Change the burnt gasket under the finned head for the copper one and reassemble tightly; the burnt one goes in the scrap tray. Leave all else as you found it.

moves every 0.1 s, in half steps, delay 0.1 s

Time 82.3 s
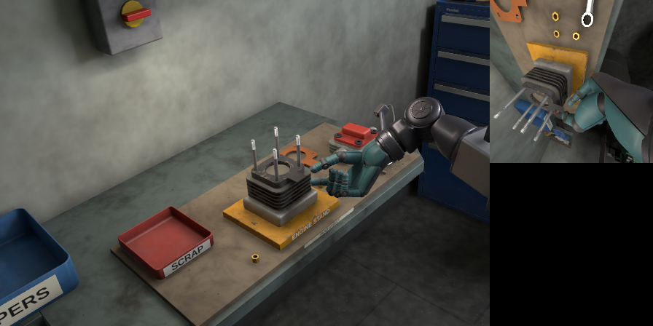C531 R520636450402491485491600499002t515533622i516563622m506536587r491531578l481532570e584616433

hold
R490500504
R478500506
R474500507
R476498503
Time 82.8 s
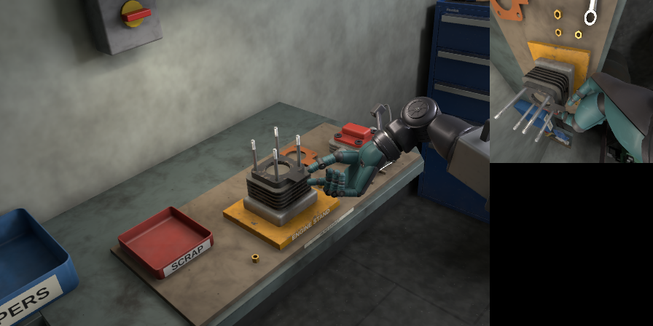C531 R517636451401491485491600499002t515533622i516563622m506536587r491531578l481532570e582616434

R480498499
R487498498
R496500501497502500500
hold
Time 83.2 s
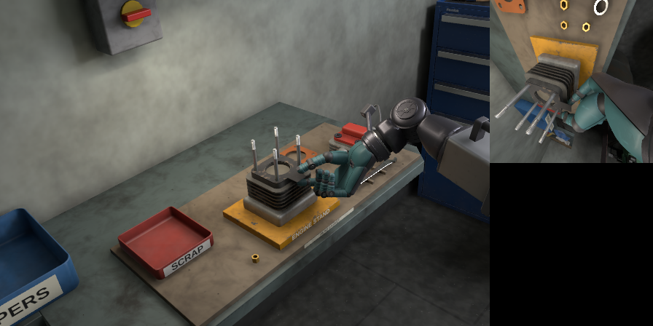C531 R513635451401491485491600499002t515533622i516563622m506536587r491531578l481532570e578616434

R501500502500500500500
Rt500503500i500498500
Rt500506500i501495499
hold
Rt500505500i501496499
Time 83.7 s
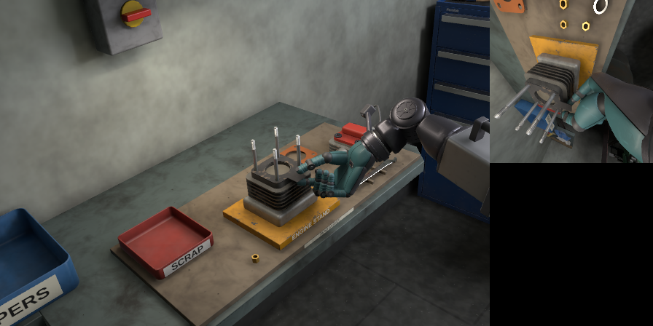C531 R513635451401491486491600498000t515535622i516561622m506536587r491531578l481532570e578616434

Rt500505500
Ri500499500
Rt500505499i499506501
Rt499504499i499505501
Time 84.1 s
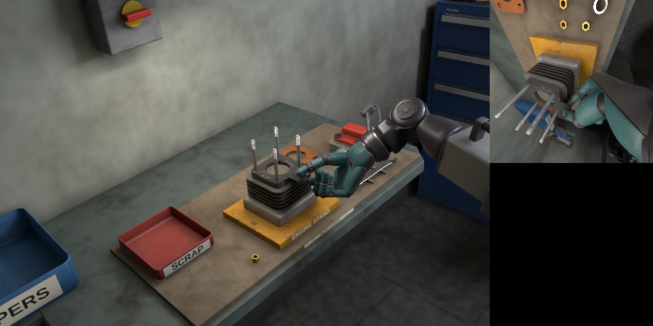C531 R513635451401491486491600498000t516540623i517557621m506536587r491531578l481532570e578616434

Ri499501500
Ri500496499
Ri500497500
Ri499503500
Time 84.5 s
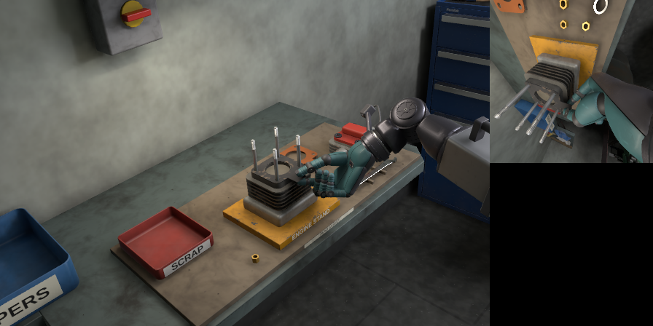C531 R513635451401491486491600498000t516541623i516560622m506537587r491531578l481532570e578616434

Ri499503500
Ri500498500
Rt499501499i500497499
Ri499503500
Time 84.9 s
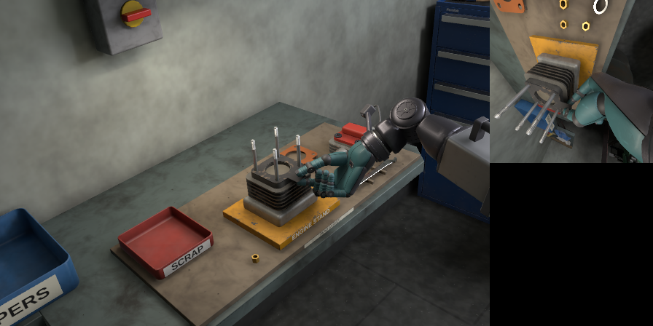C531 R513635451401491486491600498000t516541623i516561622m506537587r491531578l481532570e578616434

Ri500502500
Rt499500500i500498500
Ri500497500
Ri500502501
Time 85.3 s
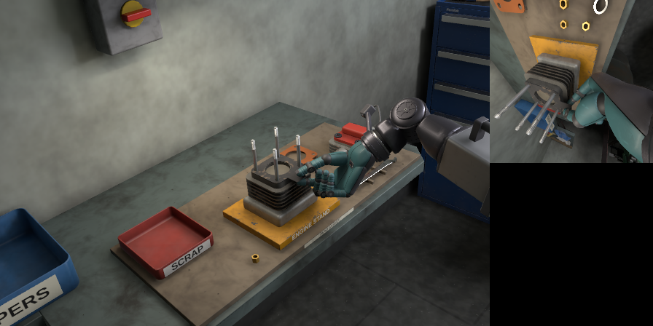C531 R513635451401491486491600498000t515540622i516561622m506537587r491531578l481532570e578616434

Ri500501500
Ri501497499
Ri501496499
Ri499504501
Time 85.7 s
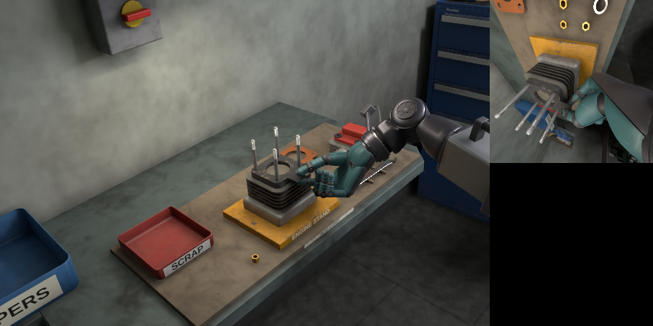C531 R513635451401491486491600498000t515539623i516561622m506537587r491531578l481532570e578616434

hold
hold
Ri500499500
Ri501496499
Ri501495499
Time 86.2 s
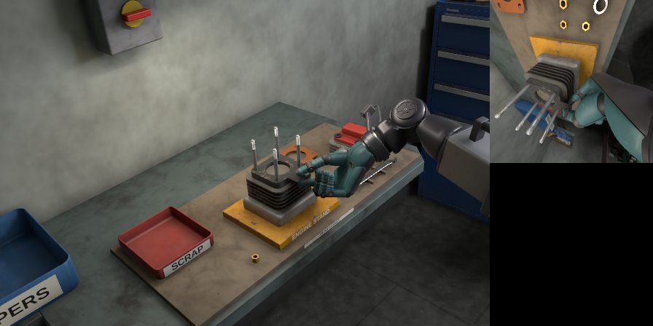C531 R513635451401491486491600498000t515539623i516563622m506537587r491531578l481532570e578616434

hold
Ri499504501
hold
Ri499503500
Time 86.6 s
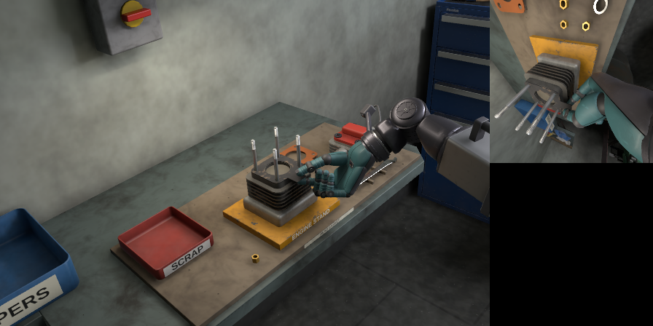C531 R513635451401491486491600498000t515539623i516560622m506537587r491531578l481532570e578616434

Rt500501499i500498499
Ri500499500
Ri500503501
Rt499500500
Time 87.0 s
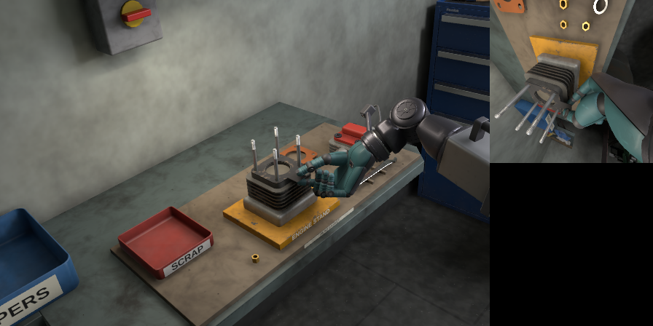C531 R513635451401491486491600498000t515539622i516562622m506536587r491531578l481532570e578616434

Ri500499500
Ri500496499
Ri500495499
hold
Ri500503501
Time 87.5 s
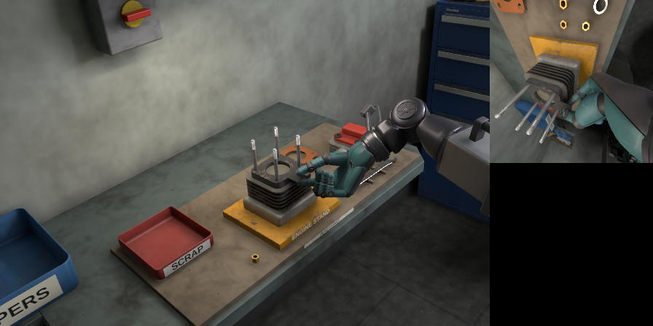C531 R513635451401491486491600498000t515539622i516560622m506536587r491531578l481532570e578616434

hold
Ri500502500
Ri500496499
Ri500498500
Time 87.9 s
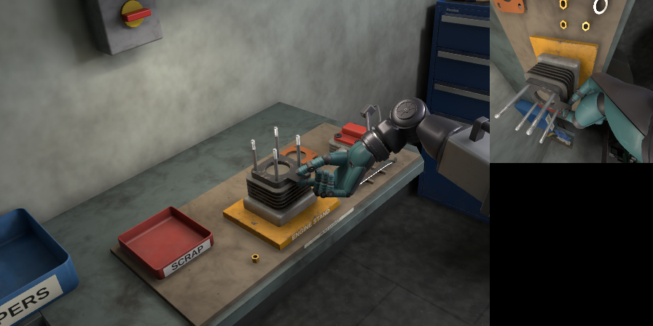C531 R513635451401491486491600498000t515538622i516562622m506536587r491531578l481532570e578616434

Ri499503501
Ri499503501
Ri500499500
Ri501496499
Ri501495499
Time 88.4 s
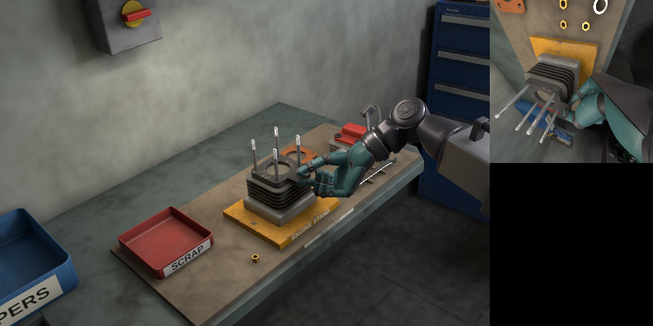C531 R513635451401491486491600498000t515539622i516562622m506536587r491531578l481532570e578616434

hold
Ri499504501
hold
Ri499502501
Ri500496499
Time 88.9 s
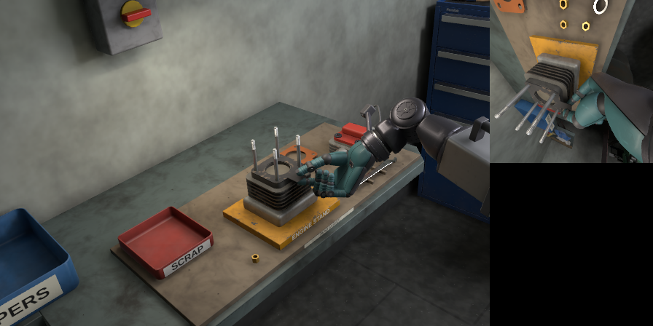C531 R513635451401491486491600498000t515538622i516562622m506536587r491531578l481532570e578616434

Rt500496500i500498500
Rt500494499i500502500
hold
Rt500497500
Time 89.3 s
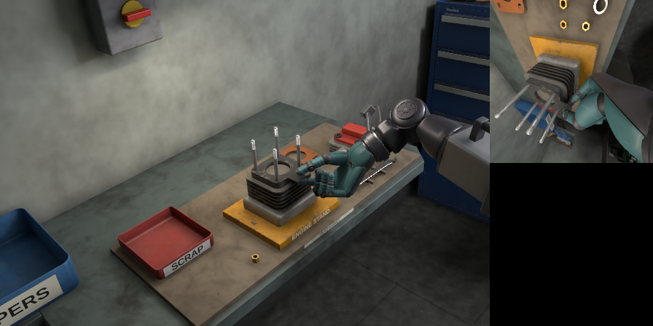C531 R513635451401491486491600498000t515536622i516561622m506536587r491531578l481532570e578616434

Rt500501500i500499500
Rt500505500i500495499
hold
Rt500505500i501496499
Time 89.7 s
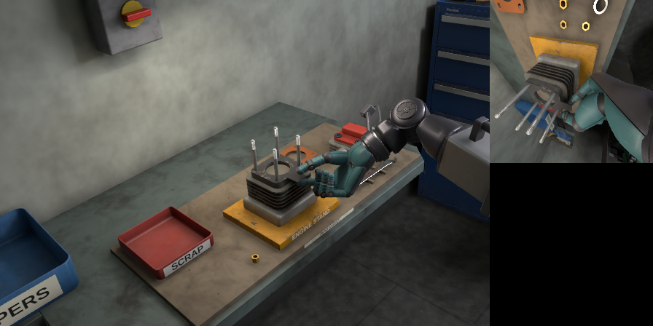C531 R513635451401491486491600498000t515536622i516560622m506536587r491531578l481532570e578616434

Rt500504500i501496499
hold
Rt500504500i500499500
Rt500504500
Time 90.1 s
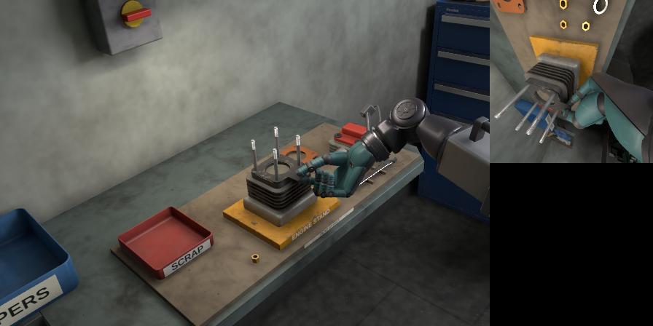C531 R513635451401491486491600498000t515539622i517556621m506536587r491531578l481532570e578616434

Rt500505500i500499500
Ri501497499
Rt500502499i500499500
Rt501515493i502487496m501499497r500499498l501500499
Rt504529484i505474488m501498496r500499496l502500497
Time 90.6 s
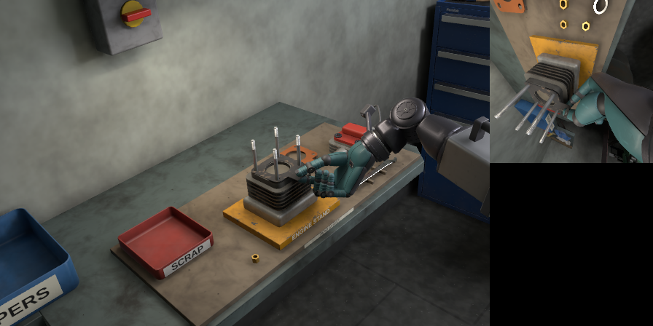C531 R513635451401491486491600498000t515540623i517555621m506537588r491531578l481532570e578616434

Rt506539474i508463478m500498496l502499496
Ri508466478m500498496r500499496l502499496
Rt506540474i508465478m500498496r500499496l502499496
Rm500498496r500499496l501499496
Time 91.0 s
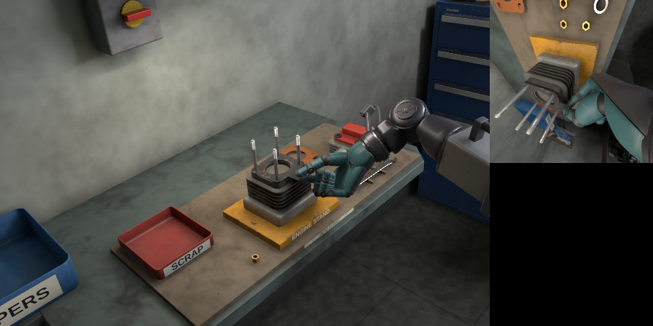C531 R513635451401491486491600498000t516542622i517552620m506537585r492530575l483531566e578616434

Rt506540473m500498496r500499496l501499496
R503500503m500498496r500499496l501500496
Rm501498496r500499496
Rm501499496r500499496l500500498
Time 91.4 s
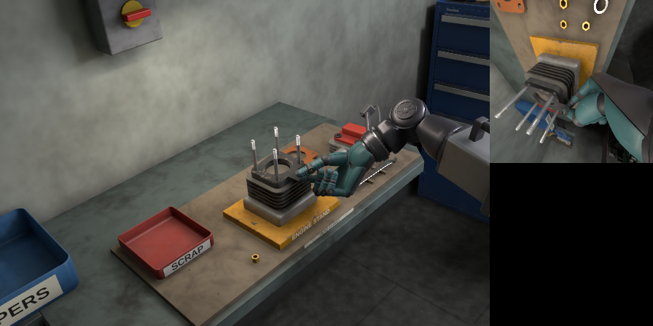C531 R513635451401491486491600498000t516542622i517552620m506536582r492529570l484530561e578616434

Rm501499496r500499496l500500498
hold
R503498503501500502500m500499496r500500497l500501499
R503496503502500506500
R503494503504500510500
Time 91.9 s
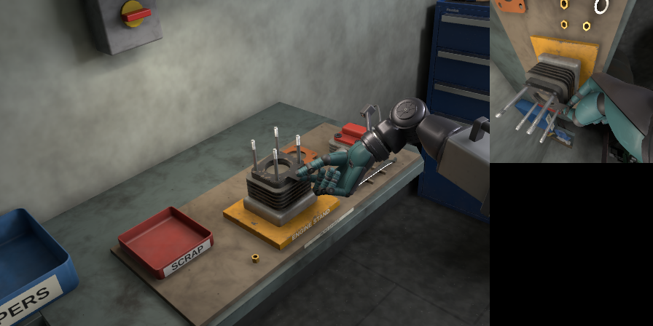C531 R513635451401490486491600499000t515542622i517552620m506536580r492528566l483530557e578616434

R503492503505500515500m500499496r500501497
R503490503505500515500
R503492503505500512500m500499496
R503494503504500507500
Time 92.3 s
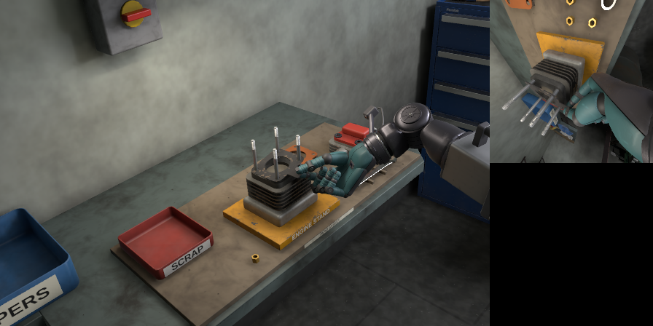C531 R513633451403482485481598502000t515542622i517552620m506535576r492529564l483531557e580618433

Rm500499497l501500500
hold
R503498503t507540473m501499497
hold
hold
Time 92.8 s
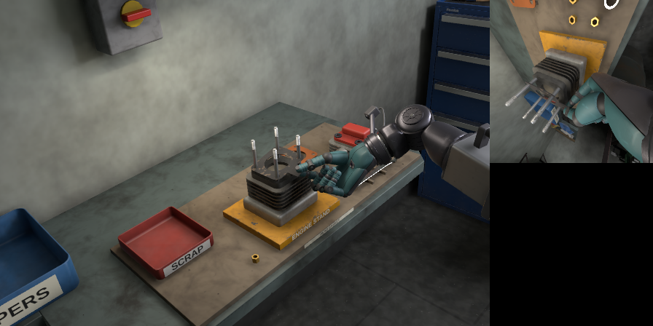C531 R513633451403480485479598503000t516542622i517552620m507534572r492529564l483531556e580619433

R503498503496500511500m500499498
R503496503493500519500
R503496503490500522500
R503492503491500521500
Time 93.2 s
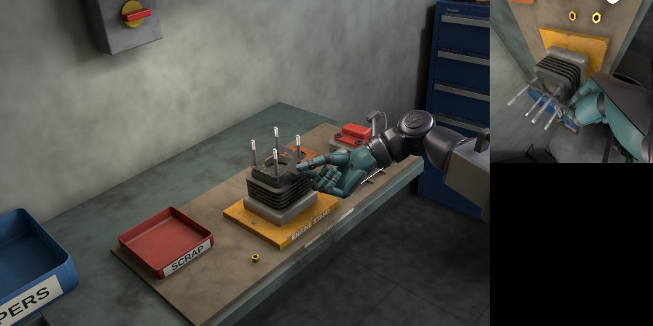C531 R513632451405471486471596500000t516542622i517552620m507534571r492529564l483531556e581621433

R501478502496500514500
R501462502
R503454503
R503452503
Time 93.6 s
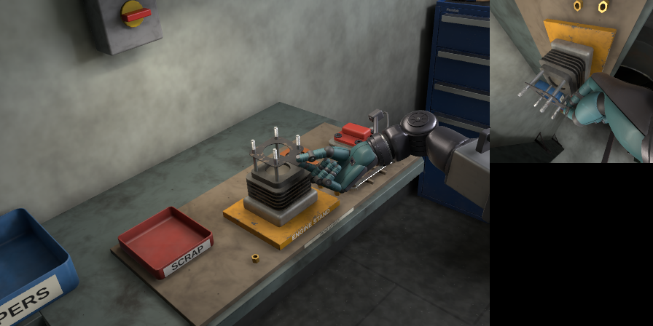C531 R513626451408464487464593497000t516542622i517552620m507534571r492529564l483531556e582622433

R503452503
R501456502
R501472502
hold
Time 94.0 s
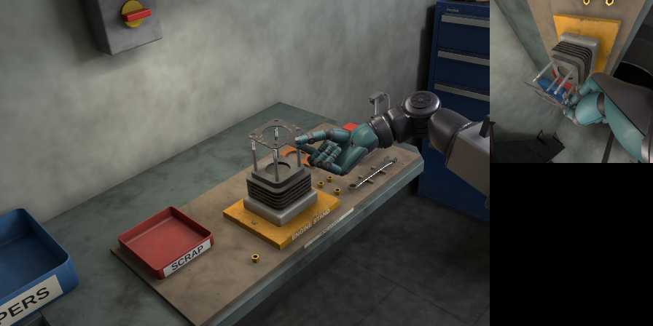C531 R513617451408464487464593497000t516542622i517552620m507533571r492529564l483531556e582614433

hold
R500500503
hold
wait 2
R496470498502498496500
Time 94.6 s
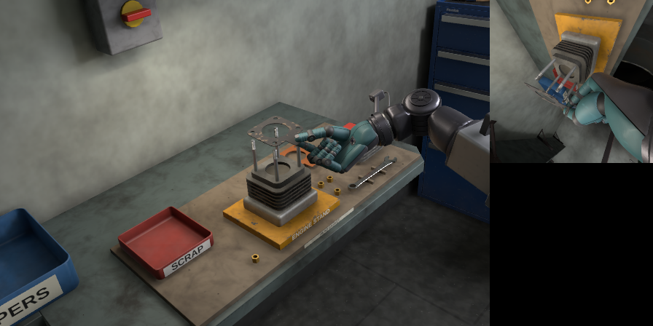C531 R513616451408463487463593497000t516542622i517552620m507533571r492529564l483531556e582613434

R485442495502498490500
R457434487504498483500
R431442478507498478500
R413458472509498477500
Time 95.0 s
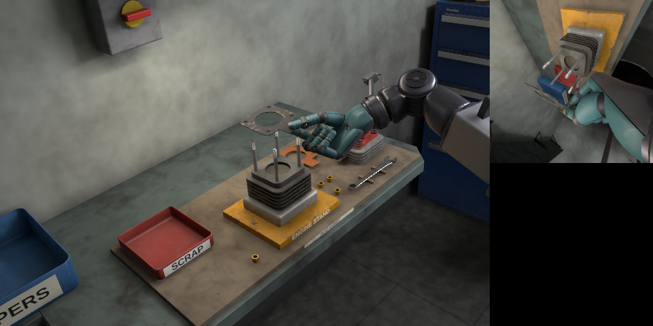C531 R510609450406468485468595498000t516542622i517552620m507533571r492529564l483531556e577602433

R404478469509498477500
R403494468509498477500
R403504468509498477500
R404516469507498478500
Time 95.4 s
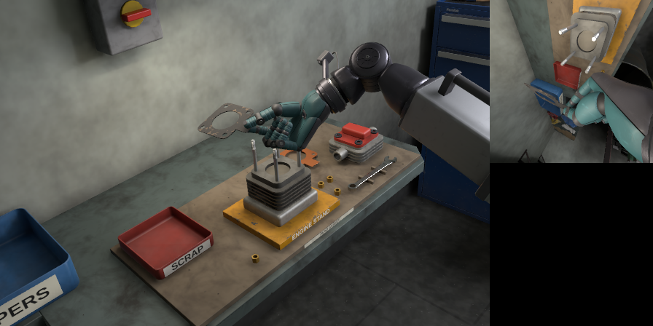C531 R491602443402487482486599504000t516542622i517552620m507533571r492529564l483531556e557588429

R407524469507498478500
R411534471507498475500
R414544471507498475500
R420554474509498477500
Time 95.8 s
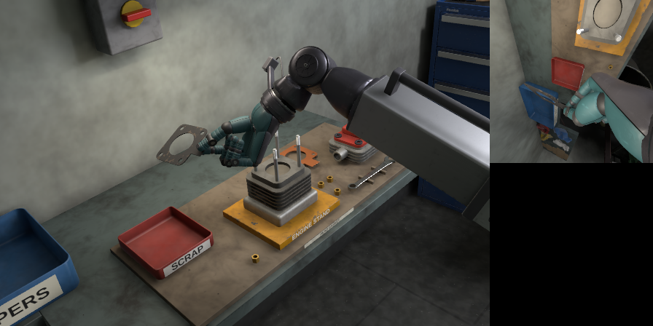C531 R467608435402508480506599511000t516542622i517552620m507533571r492529564l483531556e534585423

R427562476509498477500
R438572480507498475500
R447582482507498475500
R464590489509498477500
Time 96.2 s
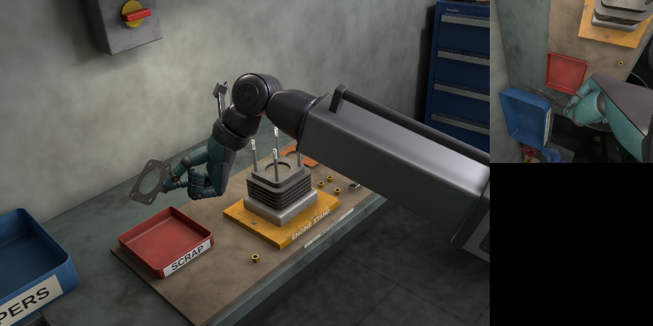C531 R451622429406527479523596517000t516542622i517552620m507533571r492529564l483531556e513590418

R475594493507498478500
R487582498505498485500t507541472i507466479m500499499
R497564500502500493500t505532481i505474486
R503536503t502512495i502490496m500500499r500500499
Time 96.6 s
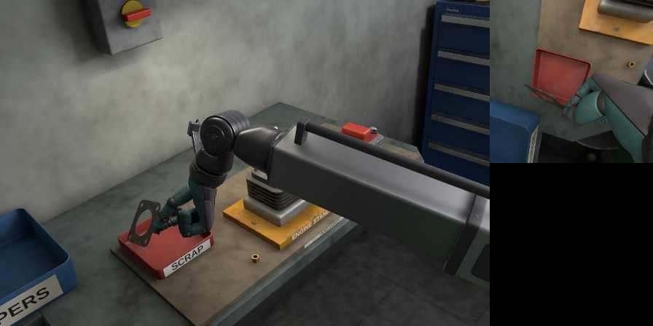C531 R445642427411541480537590523000t516542622i517552620m507533571r492529564l483531556e502601415

Rt500499500i499500500m500501500r500500501
Ri499500500r499500500
Rt500500499i499500500r500500499
Rt500500499i500501500r500500499
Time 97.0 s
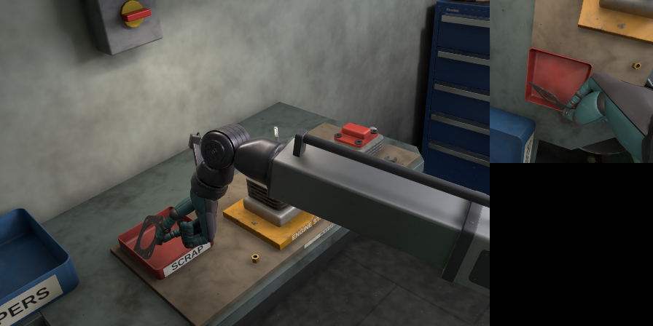C531 R445647427412542480538590523000t516540623i517554620m507534571r492529565l483531556e502605415

Rt500499499i500502500
Rt499495499i499506501m500500504r500500503l500499503
Rt499491499i498509502m500501509r499499505l499500508
Rt499490500i498511502m499502511r499501509l499500507
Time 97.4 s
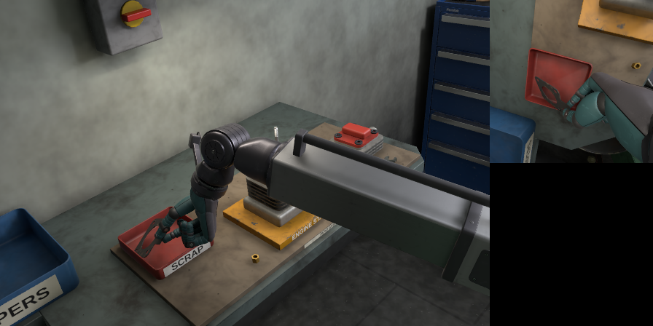C531 R445647427412542480538590523000t516539622i517556621m507534572r493529564l483531556e502605415

Rt500494500i499507501m499502510l499502509
hold
Rm500501504r500501503l500501506
Rr500501503
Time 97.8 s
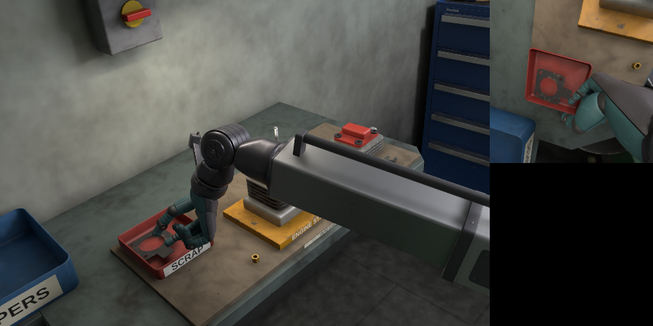C531 R445647427412542480538590523007t515529622i515567623m506536584r492530574l482531567e502605415

Ri500499500l500501502
Rr499501502l500501502
hold
hold
R513498512
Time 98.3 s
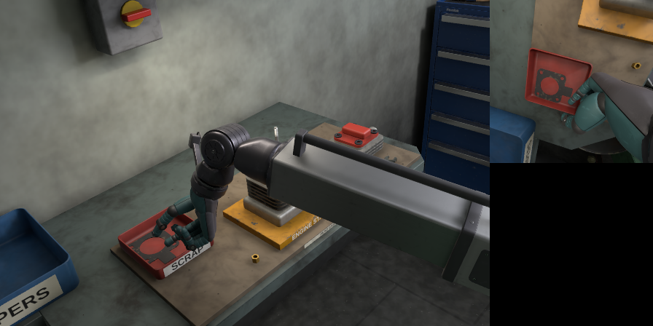C531 R445647427412542480538590523007t515529622i515566623m506536586r491531578l481532570e502605415

R524494522l501500500
R524476522
R516454515
R509434508
